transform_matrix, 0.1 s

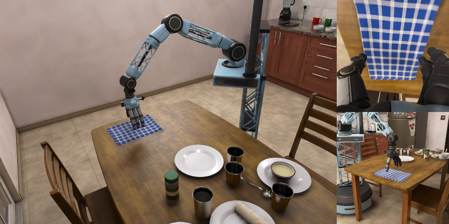R 673 502 79, 0 0 -100, -71 71 0, 145, tips 0 -84 177, 30 96 174, 0 84 179, -30 97 174. Camera 0 1835 968, 26 -83 -50, -96 -27 -5
matrix: -0.706 -0.708 0.004 0.673 -0.708 0.706 -0.001 0.502 -0.002 -0.003 -1.000 0.079; gripper: 0.145; thumb: 0.000 -0.084 0.177; index: 0.030 0.096 0.174; middle: 0.000 0.084 0.179; ring: -0.030 0.097 0.174

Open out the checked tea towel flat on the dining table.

matrix: -0.706 -0.708 0.004 0.673 -0.708 0.706 -0.001 0.501 -0.002 -0.003 -1.000 0.079; gripper: 0.152; thumb: 0.000 -0.091 0.177; index: 0.030 0.124 0.157; middle: 0.000 0.090 0.178; ring: -0.030 0.125 0.157
